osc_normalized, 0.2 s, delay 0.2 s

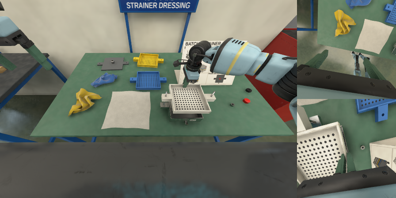R 566 -220 134, -1 2 -100, 100 0 -1, 6. L 422 386 376, 0 0 -100, 0 -100 0, 110. Base. Head 0 54. Camera 149 0 573, 58 0 -81, 0 -100 0

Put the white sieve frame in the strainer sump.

[-0.003, 0.006, -0.020, 0.000, 0.000, 0.000, 1.00, 0.000, 0.000, 0.000, 0.000, 0.000, 0.000, -1.00, 0.000, 0.000, 0.000, 0.000, 0.000]
